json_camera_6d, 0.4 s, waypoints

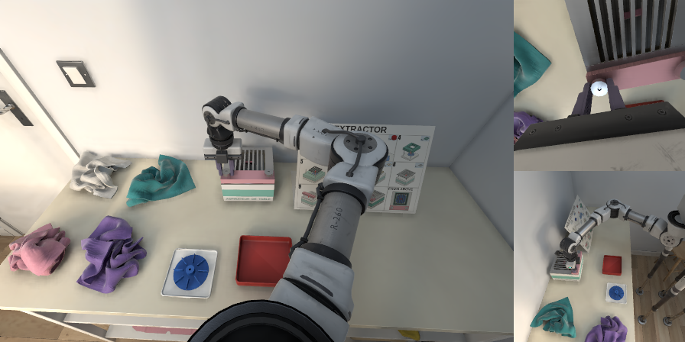R -101 1 758, 0 70 71, 100 0 0, 27. Base. Head 2 46. Camera 678, 0 -70 -72
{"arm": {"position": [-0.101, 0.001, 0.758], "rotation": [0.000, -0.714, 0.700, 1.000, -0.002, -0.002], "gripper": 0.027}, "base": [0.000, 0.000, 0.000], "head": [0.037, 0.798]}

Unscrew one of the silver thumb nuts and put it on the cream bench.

{"arm": {"position": [-0.102, 0.000, 0.758], "rotation": [-0.619, -0.563, 0.548, 0.786, -0.439, 0.436], "gripper": 0.038}, "base": [0.000, 0.000, 0.000], "head": [0.036, 0.797]}
